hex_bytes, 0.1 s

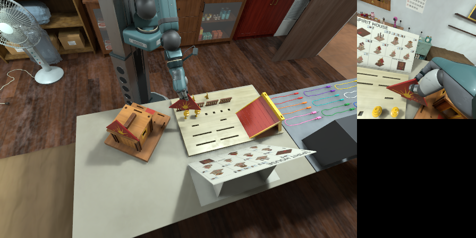R 79 545 471, 38 92 -4, -10 0 -99, 0, tips 15 37 124, 16 53 125, 7 45 63. Base. Camera 1588, 7 84 54, 100 -8 0

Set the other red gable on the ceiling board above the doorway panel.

800800800800800800FFF8008008008008008008008008007257FE846
